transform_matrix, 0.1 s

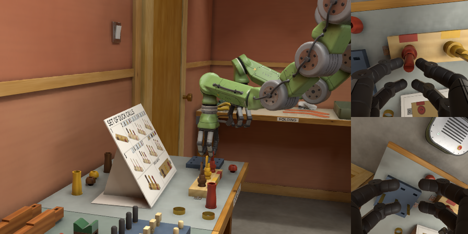R 409 -285 987, 0 1 -100, -50 87 0, 24, tips 19 -20 131, 18 20 131, -18 20 131, -18 -20 131. L 499 -89 919, 0 1 -100, 12 99 1, 17, tips 19 16 146, 18 -17 147, -18 -11 144, -18 11 144. Base. Camera 205 1490 1301, 26 -95 -15, -96 -26 3
right matrix: -0.867 -0.498 0.001 0.409 -0.498 0.867 0.006 -0.285 -0.003 0.005 -1.000 0.987; gripper: 0.024; thumb: 0.019 -0.020 0.131; index: 0.018 0.020 0.131; middle: -0.018 0.020 0.131; ring: -0.018 -0.020 0.131
left matrix: -0.993 0.115 0.002 0.499 0.115 0.993 0.007 -0.089 -0.001 0.007 -1.000 0.919; gripper: 0.017; thumb: 0.019 0.016 0.146; index: 0.018 -0.017 0.147; middle: -0.018 -0.011 0.144; ring: -0.018 0.011 0.144
base: 0.000 0.000 0.000

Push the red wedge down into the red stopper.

right matrix: -0.867 -0.498 0.000 0.409 -0.498 0.867 0.006 -0.285 -0.003 0.005 -1.000 0.987; thumb: 0.019 -0.021 0.131; index: 0.018 0.020 0.130; ring: -0.018 -0.021 0.131
left matrix: -0.993 0.115 0.003 0.499 0.115 0.993 0.007 -0.089 -0.002 0.007 -1.000 0.919; gripper: 0.018; thumb: 0.019 0.017 0.146; middle: -0.018 -0.015 0.146; ring: -0.018 0.015 0.146
